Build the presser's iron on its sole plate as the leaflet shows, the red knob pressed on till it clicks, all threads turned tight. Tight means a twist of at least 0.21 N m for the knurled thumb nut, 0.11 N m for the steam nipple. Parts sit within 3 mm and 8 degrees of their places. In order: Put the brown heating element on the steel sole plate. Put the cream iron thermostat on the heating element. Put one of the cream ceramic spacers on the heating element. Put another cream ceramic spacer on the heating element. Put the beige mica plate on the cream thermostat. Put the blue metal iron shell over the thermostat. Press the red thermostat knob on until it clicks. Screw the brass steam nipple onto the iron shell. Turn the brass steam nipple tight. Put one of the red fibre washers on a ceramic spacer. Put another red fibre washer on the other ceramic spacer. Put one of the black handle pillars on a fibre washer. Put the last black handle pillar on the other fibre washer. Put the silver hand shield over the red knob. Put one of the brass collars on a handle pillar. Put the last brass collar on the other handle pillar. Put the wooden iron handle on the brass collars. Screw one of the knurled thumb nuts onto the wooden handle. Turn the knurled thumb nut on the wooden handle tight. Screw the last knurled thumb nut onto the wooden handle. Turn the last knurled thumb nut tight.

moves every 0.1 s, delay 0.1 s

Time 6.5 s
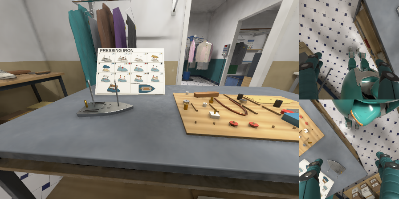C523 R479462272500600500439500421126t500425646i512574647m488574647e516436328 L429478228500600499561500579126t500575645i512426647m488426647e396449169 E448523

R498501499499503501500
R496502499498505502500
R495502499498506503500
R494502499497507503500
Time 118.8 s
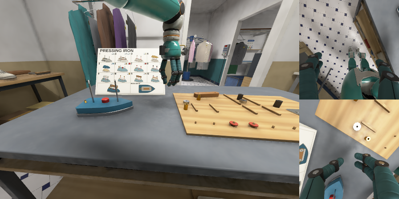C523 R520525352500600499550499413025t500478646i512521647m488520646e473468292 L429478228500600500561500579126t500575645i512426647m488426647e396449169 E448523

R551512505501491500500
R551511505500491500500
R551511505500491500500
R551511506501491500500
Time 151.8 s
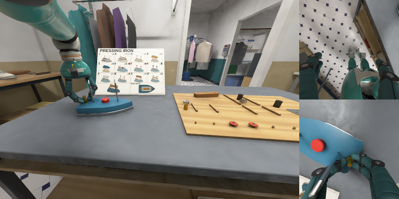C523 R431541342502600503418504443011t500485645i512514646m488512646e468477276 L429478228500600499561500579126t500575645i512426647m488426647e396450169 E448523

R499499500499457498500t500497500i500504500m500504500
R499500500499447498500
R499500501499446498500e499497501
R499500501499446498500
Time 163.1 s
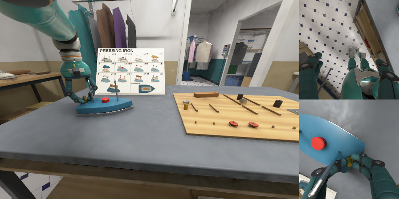C523 R431541342502600504417504445010t500485645i512513646m488513646e468478276 L429478229500600499561500579126t500575645i512426647m488426647e396449169 E448523

R499499500499479499500t500498500i500502500m500502500e500496501
R499499500499457499500t500498500i500503500m500503500
R499499501499448498500
R499500501499446498500
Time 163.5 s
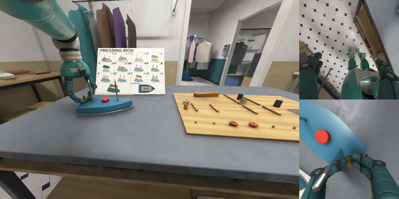C523 R431540342502600503446504416015t500483645i512515646m488515646e468477276 L429478228500600499561500579126t500575645i512426647m488426647e396449169 E448523

R500501501499446498500
R499500500499446498500t500499500i500501500m500501500
R499500499499446498500t500498500m500502500
R499500499498450499500i500502500
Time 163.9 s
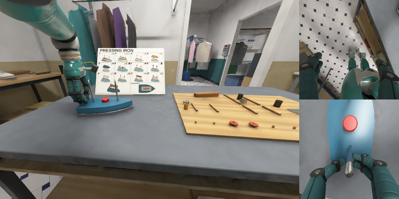C523 R430540342503600504524503403017t500483645i512517646m488516646e468477277 L429478228500600499561500579126t500575645i512426647m488426647e396449169 E448523

R500500499499468499500
R500500501
R500501500500498500500
hold
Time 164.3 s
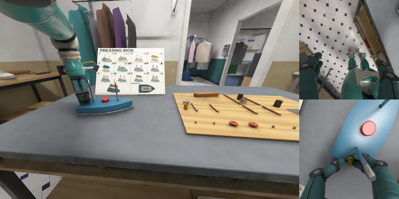C523 R430540342502600504559502419020t500481645i512518646m488518646e468478277 L429478228500600499561500579126t500575645i512426647m488426647e396449169 E448523

R500500500
Rt500499500
R500501500
R499502500500504500500
R499502500501522501500
R500500501501536501500
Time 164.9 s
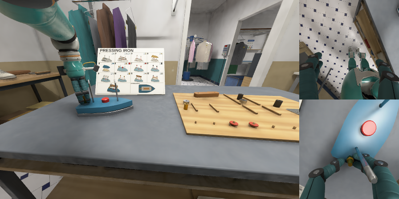C523 R430541342502600503557501418021t500480645i512518646m488518646e468478277 L429478228500600499561500579126t500575645i512426647m488426647e396449169 E448523

R501500500500527501500m500501501
R501500500500510500500
R500500500500502500500
Rt500503500i500497500m500497500
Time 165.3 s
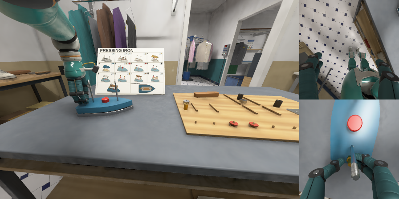C523 R430541342502600503524503403021t500480645i512518646m488518646e468478277 L429478228500600499561500579126t500575645i512426647m488426647e396449169 E448523

Rt500504500i500496500m500495500
hold
Rt500504500i500496500m500495500
Rt500504500i500496500
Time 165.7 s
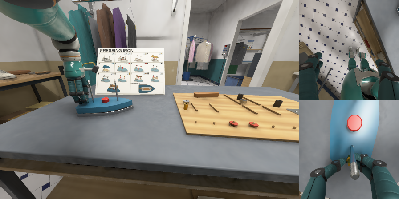C523 R430541342502600503524503403014t500484645i512516646m488514646e468478277 L429478228500600499561500579126t500575645i512426647m488426647e396449169 E448523

Rt500501500i500499500m500499500
Rt500506497i500495498m500495498
Rt500512494i500490496m500491496
R500501500500501500500t500513494i500489495m500490495
R500500500501508500500t500513495i500488496m500490496
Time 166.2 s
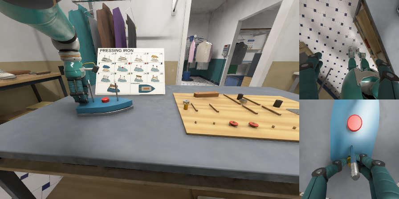C523 R430541342502600503524502403008t500487644i512513646m488511646e468478277 L429478229500600499561500579126t500575645i512426647m488426647e396449169 E448523

R500500500501515501500t500513494m500490496
R500500500500519501500t500510496i500491497m500493497
R500500500500519501500i500492497
R500500500501519500500t500511496i500491497m500492497
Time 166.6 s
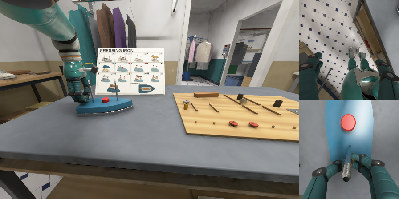C523 R430541342502600503505503400007t500487644i512512646m488510645e468478277 L429478228500600500561500579126t500575645i512426647m488426647e396449169 E448523

R500500500501519500500t500512494i500490496m500490496
R500500500500514501500t500514494m500489496
R500500500500509501500t500513494m500490496
R500500500500507500500
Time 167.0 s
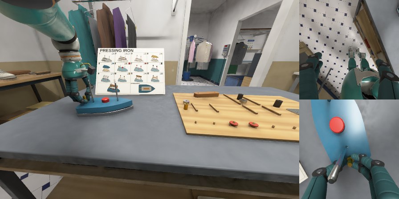C523 R430541342502600503480504402007t500487644i512512646m488510645e468478277 L429478228500600499561500579126t500575645i512426647m488426647e396449169 E448523

R500500500500507500500
R500500500500507500500
R500500500500507500500
R500500500500506500500
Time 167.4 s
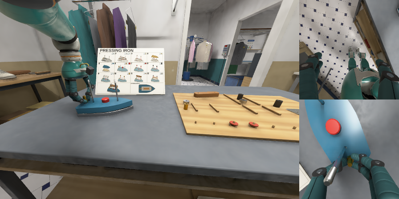C523 R430541342502600503470504405007t500487644i512512646m488510646e468478277 L429478228500600499561500579126t500575645i512426647m488426647e396449169 E448523

R500500499501506500500
R500500499501507501500t500512495i500491497m500491497
R500500500500507501500
R500500500500499500500
